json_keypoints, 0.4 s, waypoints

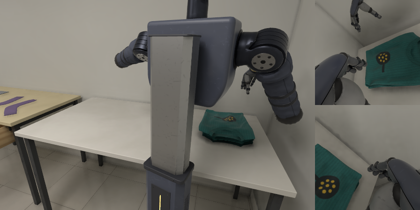R 540 -147 277, 0 0 -100, 94 34 0, 96, tips 15 -12 123, 21 105 124, 4 106 125, -13 107 122, -27 101 104. L 407 138 327, 5 -6 -100, -60 80 -7, 96, tips 15 12 123, 21 -106 124, 4 -107 125, -13 -107 122, -28 -104 102. Base. Camera -588 -246 539, 80 50 -34, 54 -84 1
{"right": {"points": [539.4, -147.6, 397.3, 485.2, -167.1, 277.2, 594.3, -127.7, 277.5], "thumb": [14.8, -11.9, 123.1], "index": [21.5, 105.4, 124.3], "middle": [4.0, 106.0, 125.3], "ring": [-13.0, 106.5, 121.8], "little": [-27.4, 100.8, 104.1]}, "left": {"points": [401.2, 145.1, 446.2, 372.0, 184.5, 322.3, 441.5, 92.0, 330.8], "thumb": [14.9, 12.0, 123.0], "index": [21.1, -106.0, 124.1], "middle": [4.1, -106.5, 125.4], "ring": [-12.6, -106.9, 121.5], "little": [-28.2, -104.3, 102.3]}, "base": [0.0, 0.0, 0.000]}

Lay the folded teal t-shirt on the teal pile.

{"done": true}
